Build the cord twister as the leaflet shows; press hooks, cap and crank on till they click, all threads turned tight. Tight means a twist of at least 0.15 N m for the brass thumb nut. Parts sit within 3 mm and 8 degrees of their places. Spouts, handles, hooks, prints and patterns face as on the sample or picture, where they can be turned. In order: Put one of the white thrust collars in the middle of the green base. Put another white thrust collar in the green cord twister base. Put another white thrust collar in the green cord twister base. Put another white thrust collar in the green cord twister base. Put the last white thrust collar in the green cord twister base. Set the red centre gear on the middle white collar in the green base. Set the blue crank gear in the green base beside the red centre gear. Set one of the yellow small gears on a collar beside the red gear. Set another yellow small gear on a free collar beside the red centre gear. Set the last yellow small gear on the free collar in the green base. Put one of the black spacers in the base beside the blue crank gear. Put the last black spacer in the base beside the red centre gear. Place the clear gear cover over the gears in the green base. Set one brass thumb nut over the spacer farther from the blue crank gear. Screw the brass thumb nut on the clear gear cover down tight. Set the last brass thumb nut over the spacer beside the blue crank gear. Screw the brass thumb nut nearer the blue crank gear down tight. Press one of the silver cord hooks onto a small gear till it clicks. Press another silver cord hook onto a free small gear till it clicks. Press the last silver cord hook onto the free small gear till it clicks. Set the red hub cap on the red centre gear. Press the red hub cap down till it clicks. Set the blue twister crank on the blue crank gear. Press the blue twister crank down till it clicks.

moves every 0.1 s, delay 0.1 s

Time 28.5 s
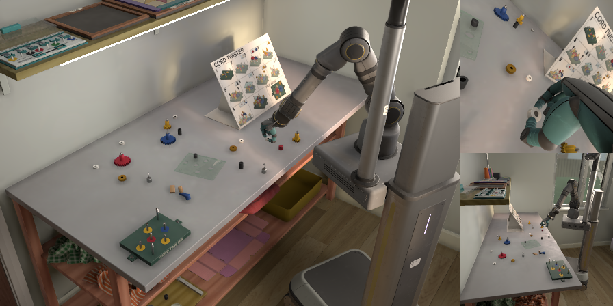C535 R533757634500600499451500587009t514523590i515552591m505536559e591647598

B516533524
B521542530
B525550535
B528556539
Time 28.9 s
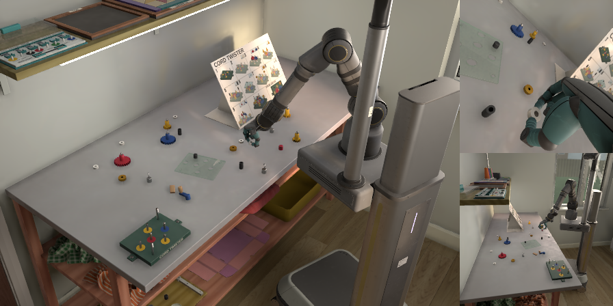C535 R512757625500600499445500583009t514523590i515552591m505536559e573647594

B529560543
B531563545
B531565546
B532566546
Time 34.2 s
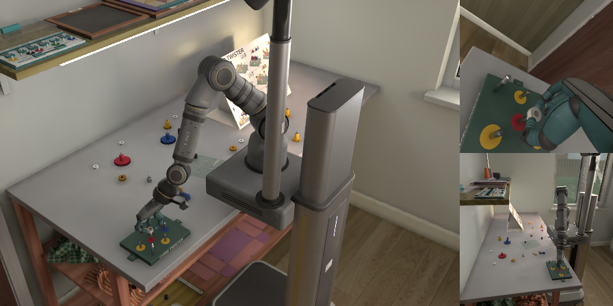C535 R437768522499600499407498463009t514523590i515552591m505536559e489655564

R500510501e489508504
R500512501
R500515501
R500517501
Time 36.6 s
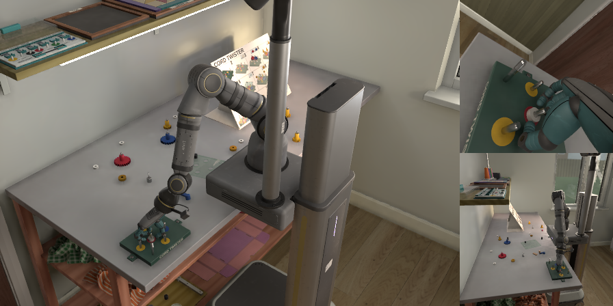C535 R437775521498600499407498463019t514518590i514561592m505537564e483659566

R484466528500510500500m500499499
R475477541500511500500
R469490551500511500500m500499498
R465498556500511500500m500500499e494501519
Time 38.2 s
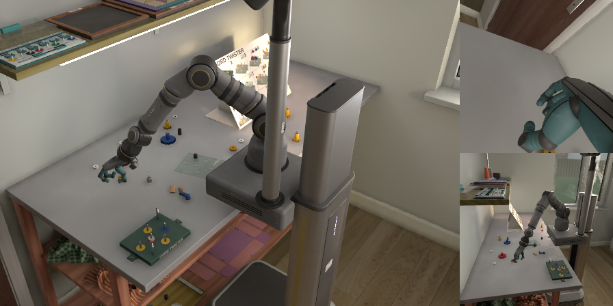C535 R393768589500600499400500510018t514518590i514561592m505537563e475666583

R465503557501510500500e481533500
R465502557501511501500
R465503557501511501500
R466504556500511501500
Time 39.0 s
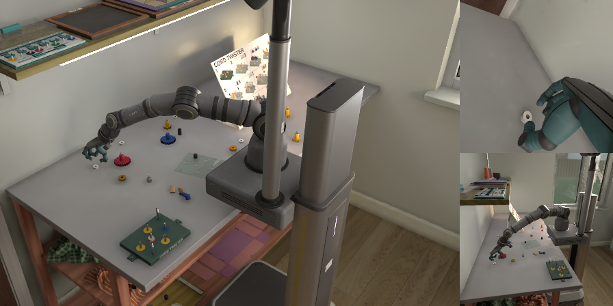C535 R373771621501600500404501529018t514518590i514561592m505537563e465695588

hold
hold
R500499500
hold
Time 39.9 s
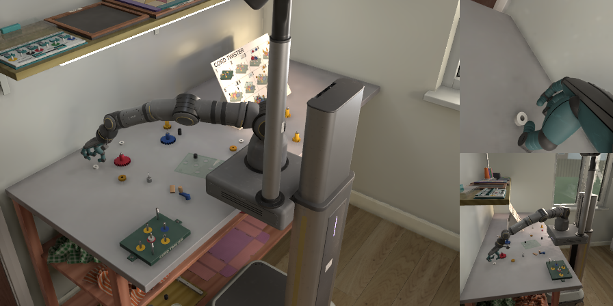C535 R371775622500600500405500531018t514518590i514561592m505537563e465699589

R500519500
R500514501
R500507501
hold
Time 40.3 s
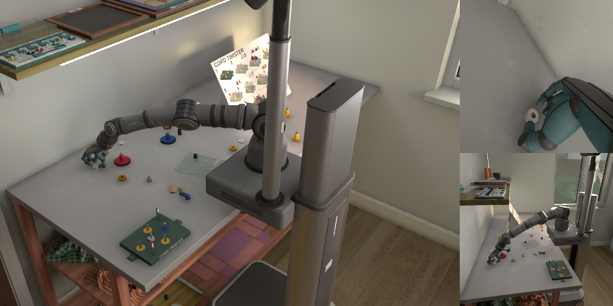C535 R371781622500600500405500531018t514518590i514561592m505537563e465705590

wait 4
R501500500
hold
hold
hold
R501499501t500505500i500495500
hold
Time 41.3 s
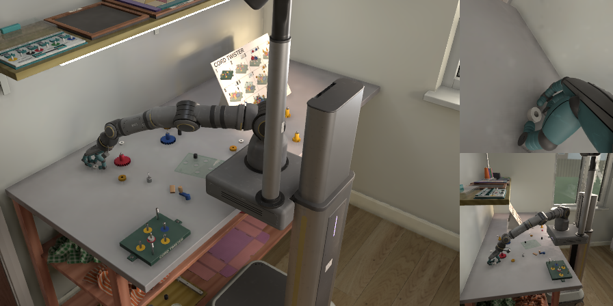C535 R371781622500600500405500531018t514518590i514561592m505537563e465705590

hold
Ri500495500
Ri500495500
Rt501502500i501495500
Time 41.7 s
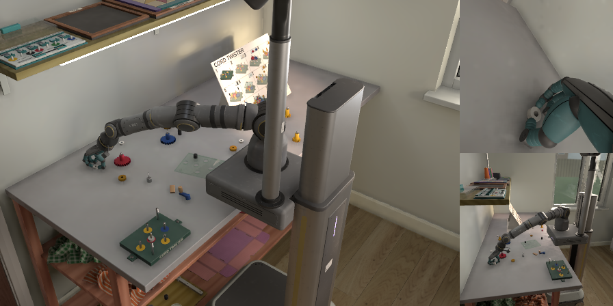C535 R371781622500600500405500531010t514523590i514555592m505537563e465704590

Rt501503500i501495500
Rt500501500i500499500
Ri500499499m500500499
Rt500500499m500500498
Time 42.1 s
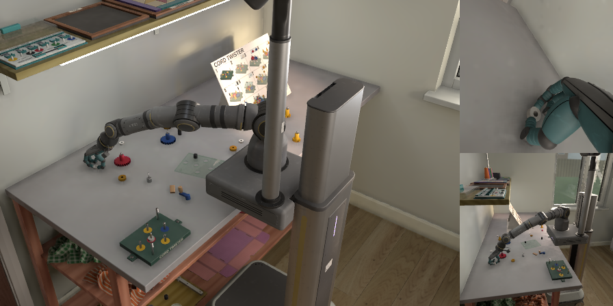C535 R371781622500600500405500531008t515524591i515552592m505537563e465704590

Rt500502499i500497499
Rm500500498
R501495500
R502489499
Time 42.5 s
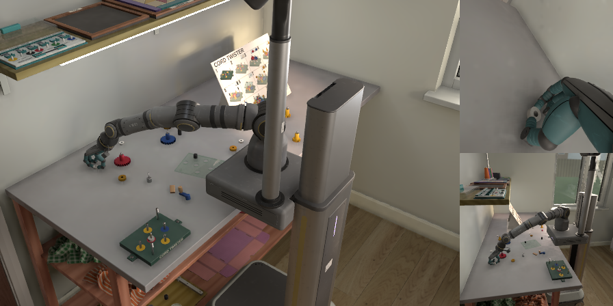C535 R371781622500600500405500531007t514524590i515552592m505537560e465704590

R507482492
R518480479501499500500
R530481464500498500500
R539486454500496500500
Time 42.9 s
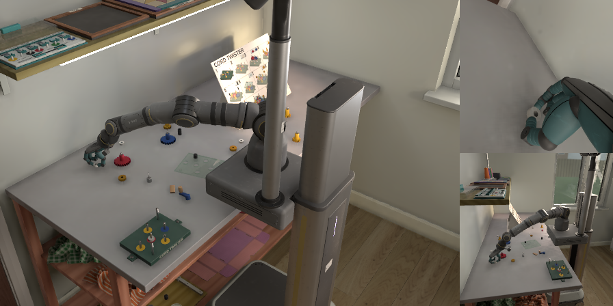C535 R376775617499600500405499530007t514524590i515552592m505537560e465691584

R543490448500496500500
R544493447500495499500
R544493447500496499500
R544494448500496499500
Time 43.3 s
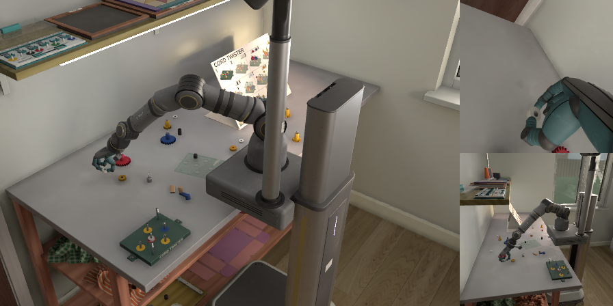C535 R388772602499600500403499526007t514524590i515552592m505537560e472672579

R543494448500496499500e522466498
R543494448500496499500e521471494
R540494447500496499500e520476486
R538494445499496500500e519480480
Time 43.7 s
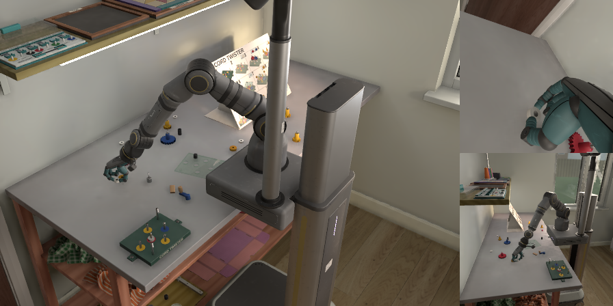C535 R403770584500600501402499521007t514524590i515552592m505537560e479661578

R534494443499496500500e517484474
R530494441499496500500
R526494439500496500500
R523494438500496499500
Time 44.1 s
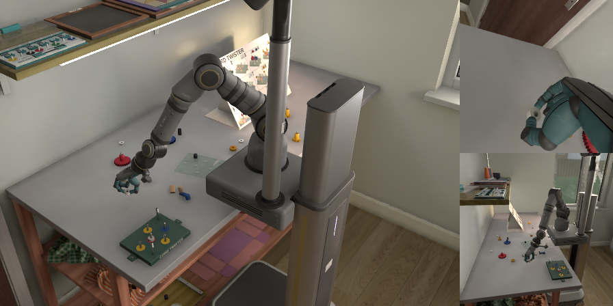C535 R415768562499600500401499516007t514524590i515552592m505537560e485656569

R520494437500496499500
R519494437500496499500
R519493437500496500500
R519493437500495500500e512501477
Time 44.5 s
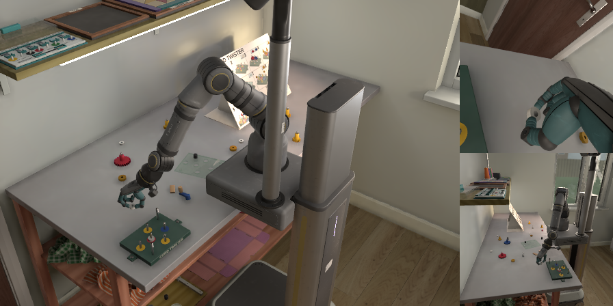C535 R421767543500600501401500512007t514524590i515552592m505537560e489655560

R519494437500495500500
R519497437499496500500
R517501446499497500500
R513507459
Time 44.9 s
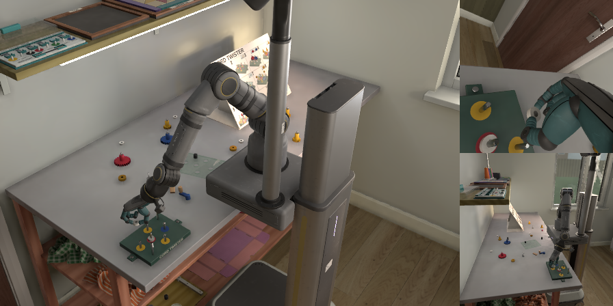C535 R428765522500600500400499507007t514524590i515552592m505537560e492657553

R507508476500498500500
R503506489
hold
hold
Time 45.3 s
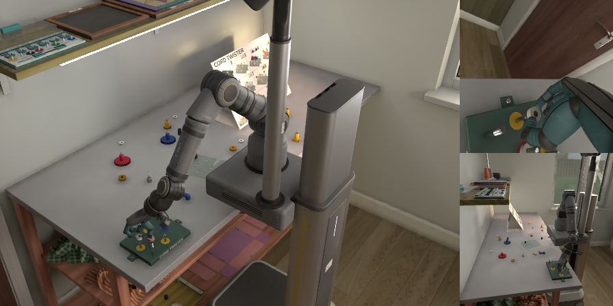C535 R430767513500600501400500505007t514524590i515552592m505537560e492659550

R500500501
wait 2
R500502501
R500505502500500501500
R499508502
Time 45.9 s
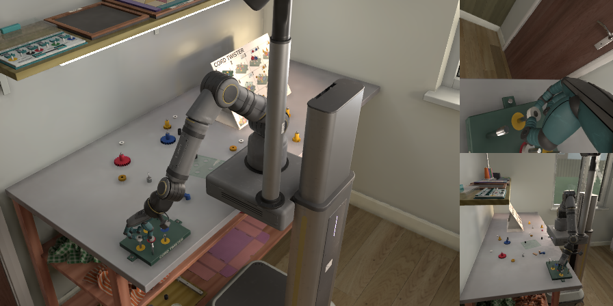C535 R430768513500600501400500505007t514524590i515552592m505537560e491660549

R499509502
R500513501
R500516501
R500518501
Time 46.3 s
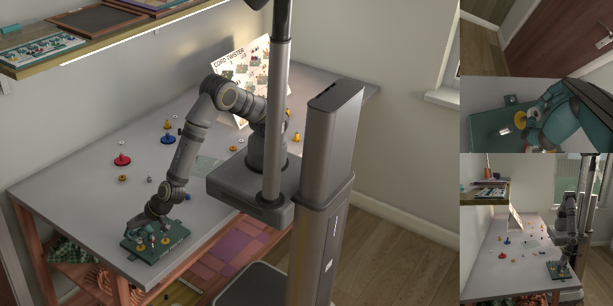C535 R430772513499600501400499505007t514524590i515552592m505537560e490663547

R500517501
R500512501
hold
hold
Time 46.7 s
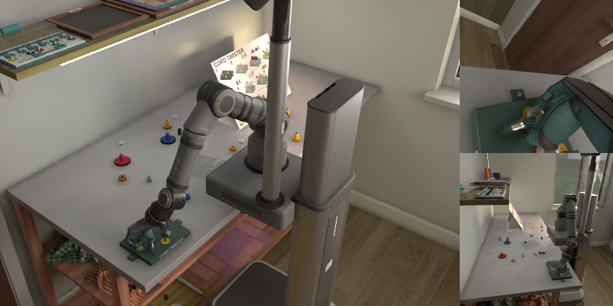C535 R430777513499600501400499505007t514524590i515552592m505537559e489666545

R501500501
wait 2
Rt499500500i500499499
Rt501500500i500499500
Rt500499500i500501500
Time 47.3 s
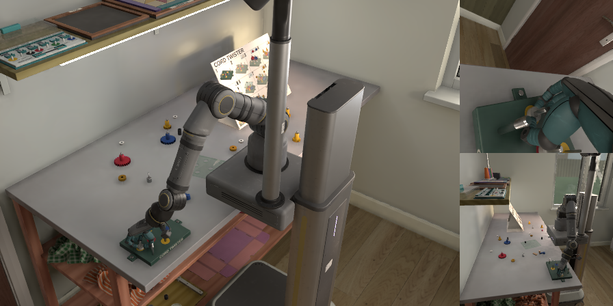C535 R430777513499600500400499505008t514524590i515552592m505537559e489665545

Rt500498500i500502500
Rt500497500i500503500
Rt499497500i499503500
Rt499494501i499509500m500500501
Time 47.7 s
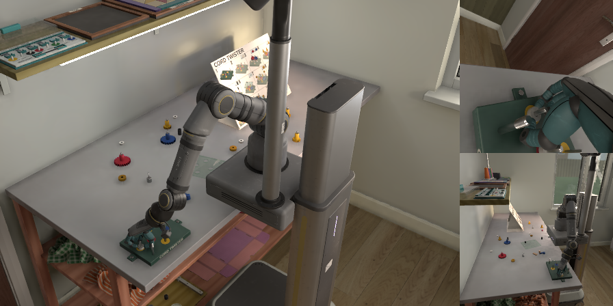C535 R430777513499600500400499505012t514521590i515554592m505537559e489665545

Rt499497500i498509499m500500502
Rt500498500i499509499m500500503
Ri499504500m500500503
R500494501i500499500m500500503
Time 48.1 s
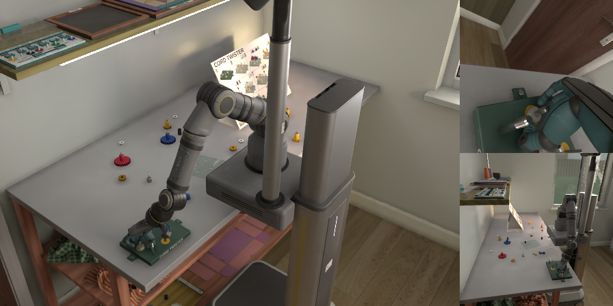C535 R430777513499600500400499505020t514518591i513564591m505537562e489666545

R500485501
R498473507500502500500i500497500
R495464517500503500500
R491466533500505500500m500500499
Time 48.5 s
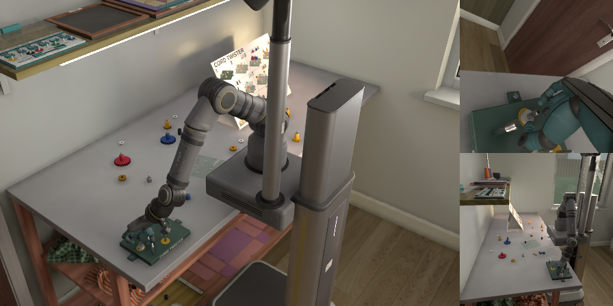C535 R430770515499600501400499507019t514518591i514561591m505537564e491661549

R487476548500505500500
R485488560500505500500
R484496565500504500500
R483500567500504499500
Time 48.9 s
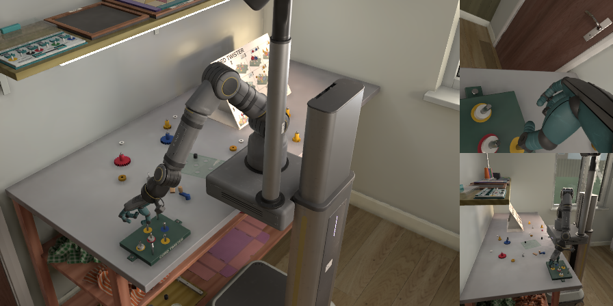C535 R425764532498600500401498512018t514518591i514561591m505537563e492655556

R483501568500504499500
R483501568500504499500
R483500567500504500500
R484501567500504500500
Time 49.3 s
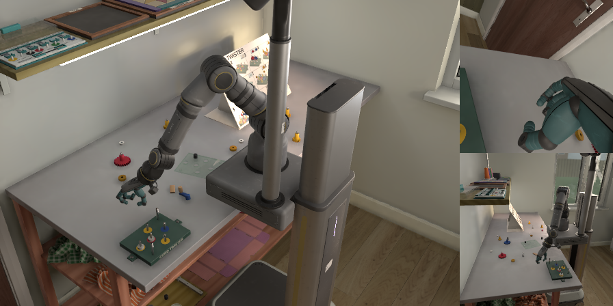C535 R419764554499600500401499517018t514518591i514561591m505537563e489654564

R484501567500504500500
R483501567500504500500
R483501566500504500500
R483501566500505500500
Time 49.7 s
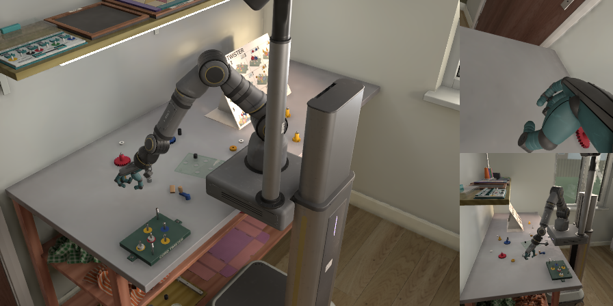C535 R413765576500600500402499521018t514518591i514561591m505537563e485655576

R484501566500505500500
R483500567500504500500
R483500567500504500500
R483500567500504500500
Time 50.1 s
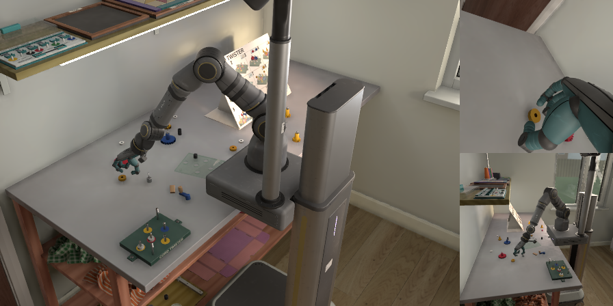C535 R406765601500600500404500527018t514518591i514561591m505537563e482658587

R484501566500504500500
R483501566500504501500
R483500566500504501500
R483500567500504500500e489524523
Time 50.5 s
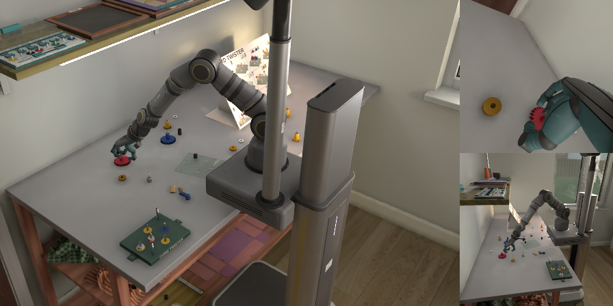C535 R400766623500600500405500531018t514518591i514561591m505537563e479664595

R483500566500504500500e489527522
R484501566500504500500
R484501566500504500500
R484503567500505500500
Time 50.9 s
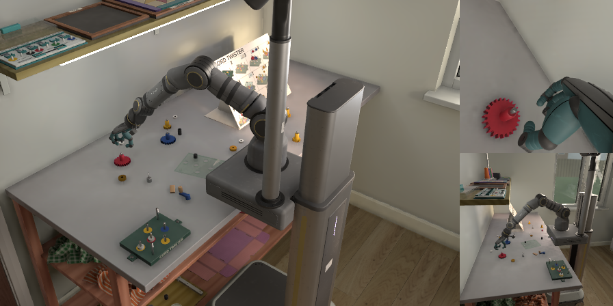C535 R395766643501600500406501535018t514518591i514561591m505537563e475675602

R483506566500504501500
R486511555501503501500
R490516538501502501500
R494516520
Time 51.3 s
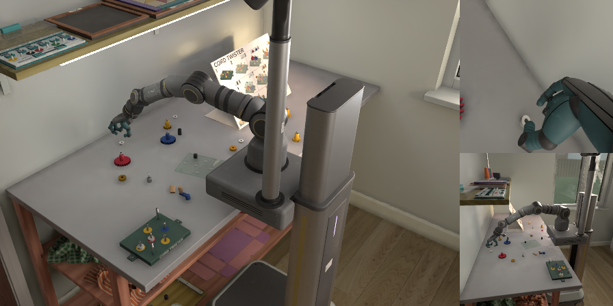C535 R390770662501600500408501539018t514518591i514561591m505537563e472693610

R497510509
hold
R500500501
hold
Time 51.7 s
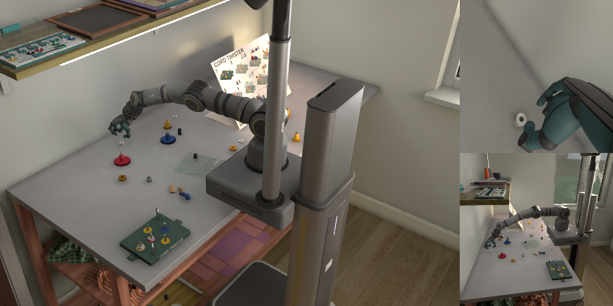C535 R389772664500600500408500539018t514518591i514561591m505537563e472698612

hold
R500505500
R500511500
R500518500
R501521500
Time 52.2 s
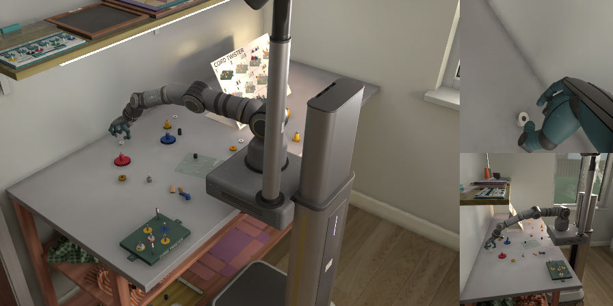C535 R389775664500600500408500539018t514518591i514561591m505537563e472700612

R501519500
R501514500
R500507501
hold
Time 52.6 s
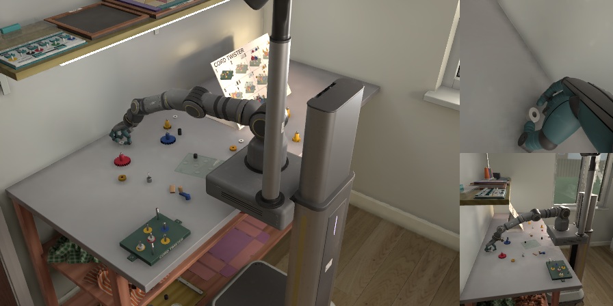C535 R389781664500600500408500539018t514518591i514561591m505537563e472705612

hold
hold
Rt500502500i500497500
Rt501505500i501495500
hold
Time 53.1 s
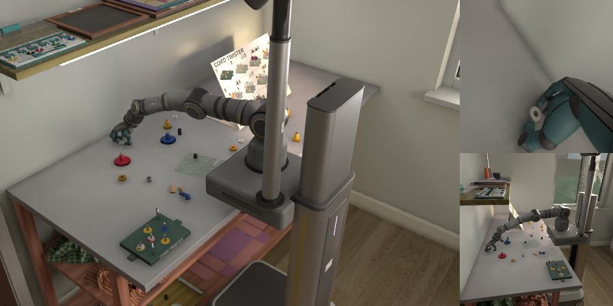C535 R389781664500600500408500539016t514520591i514558591m505537563e473705612

Ri500495500
Rt500502500i500495500
hold
Rt500502500i501495500
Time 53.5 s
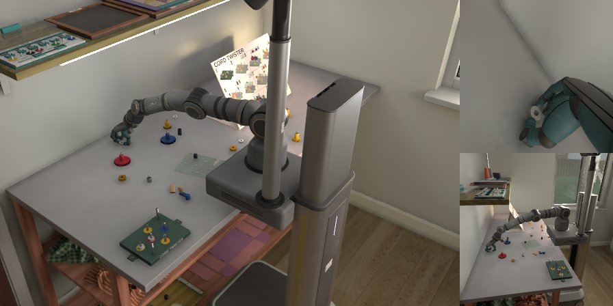C535 R389781664500600500408500539009t515523591i515553592m505537563e473705612

Rt500501500i500499500
Rt500500499m500500499
Ri500500499m500500498
R501498500t500502499i500498499m500500497
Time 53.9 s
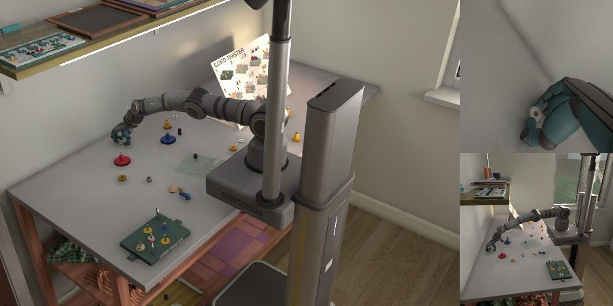C535 R389781664500600500408500539009t515523590i515552592m505537562e473705612

R501492500
R501482499499498500500m500500498
R503468492499494501500t500501500
R506461482499489500500
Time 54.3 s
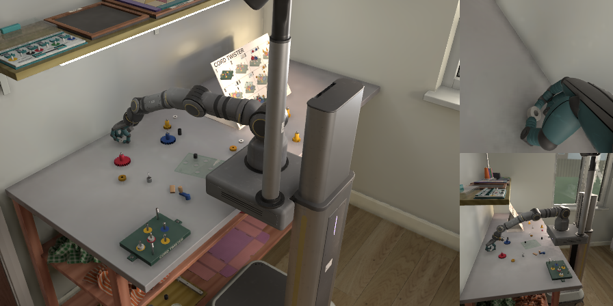C535 R389777663500600500407500537008t515524590i515552591m505537559e472700612

R512465464500486500500
R517477448500484500500
R521488436500484500500
R523494432500484500500
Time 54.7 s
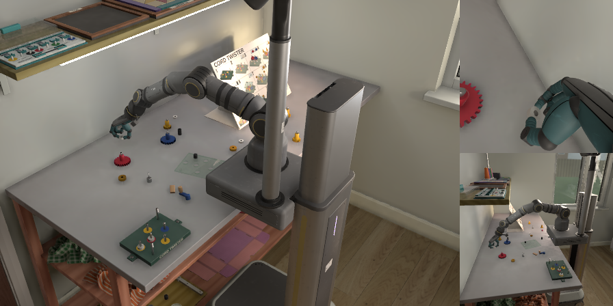C535 R394767649499600500402499521008t515524591i515552592m505537559e475679609

R523497432500485499500e521460497
R523498432500485499500
R522498433499486500500
R522498432499486500500
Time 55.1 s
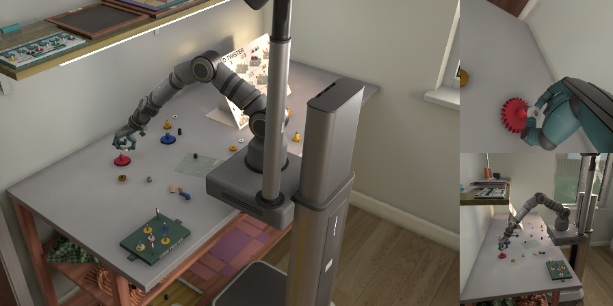C535 R401766626499600501400499504008t515524591i515552592m505537559e483667608

R522498433499486500500
R523498433499486499500
R523498434500485500500
R522498434500486500500
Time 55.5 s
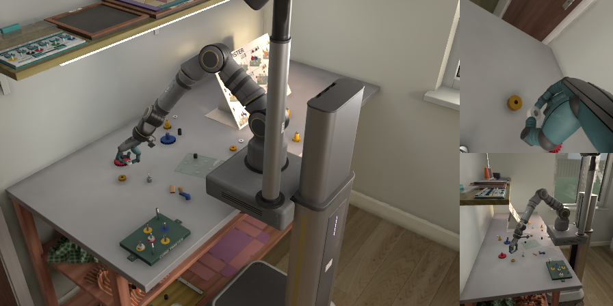C535 R409766603499600500401500488008t515524591i515552592m505537559e488662610

R522498434500486500500
R522498433499486500500e502496497
R522498433499485500500e499496493
R522498433499485500500e496497490
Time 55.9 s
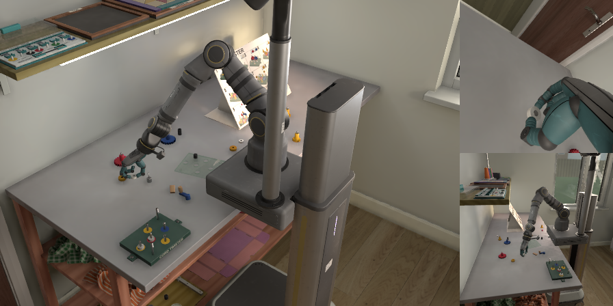C535 R416765581499600500404499472008t515524591i515552592m505537559e490660610

R522498434500486500500e493498488
R522498434500486500500e491499486
R522498434500486500500
R522498434499486499500
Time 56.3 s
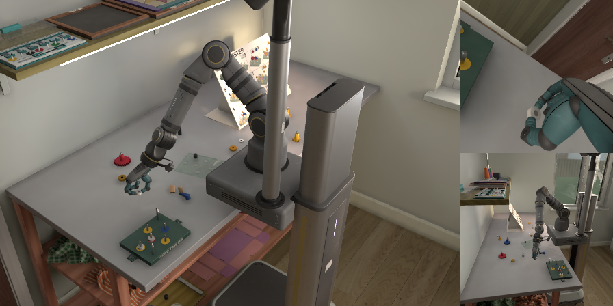C535 R425765556499600500411499454008t515524591i515552592m505537559e487660606

R522499434499486499500
R521501437499486500500
R517506449500489500500
R512510465500492500500
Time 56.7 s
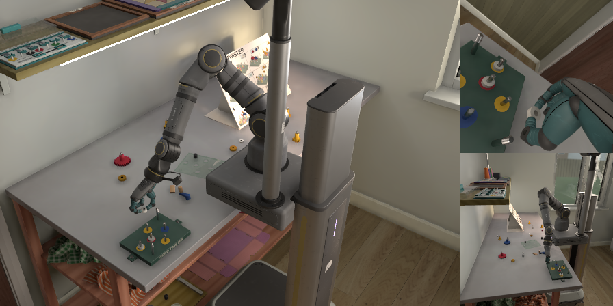C535 R431765537499600500418499443008t515524591i515552592m505537559e482661599

R507509481
hold
hold
hold
